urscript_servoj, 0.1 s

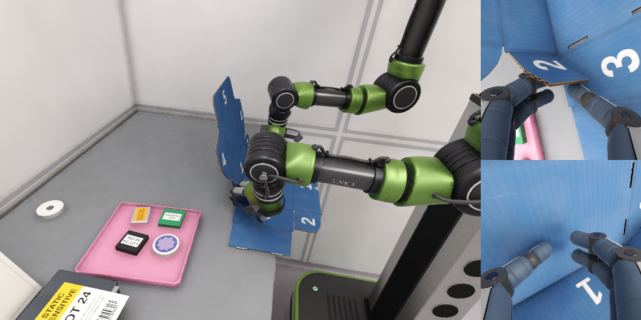R joints -18 -5 100 -12 -97 -67, 426 -72 27, 9 47 -88, 7 88 47, 20, tips 0 -19 145, 12 19 147, -12 19 147. L joints 2 -6 100 14 -102 -35, 468 127 44, 43 -55 -72, -72 28 -64, 14, tips 0 16 145, 12 -16 147, -12 -15 147. Torso joints 752. Base. Camera 412 664 512, 11 -84 -53, -98 -17 6
servoj([-0.3106, -0.0918, 1.7507, -0.2084, -1.7004, -1.1774]) # right
rq_move(214) # right
set_thumb([0.000, -0.019, 0.145]) # right
set_index([0.012, 0.019, 0.147]) # right
set_middle([-0.012, 0.019, 0.147]) # right
servoj([0.0287, -0.1024, 1.7401, 0.2473, -1.7771, -0.6042]) # left
rq_move(227) # left
set_thumb([0.000, 0.016, 0.145]) # left
set_index([0.012, -0.016, 0.147]) # left
set_middle([-0.012, -0.015, 0.147]) # left
set_torso([0.752])
set_base([0.000, 0.000, 0.0000])

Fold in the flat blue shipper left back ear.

servoj([-0.3097, -0.0945, 1.7408, -0.2071, -1.6866, -1.1747]) # right
rq_move(190) # right
set_thumb([0.000, -0.030, 0.148]) # right
servoj([-0.0821, -0.1539, 1.8268, 0.1108, -1.7712, -0.6656]) # left
set_index([0.012, -0.015, 0.147]) # left
set_base([0.000, 0.000, 0.0004])
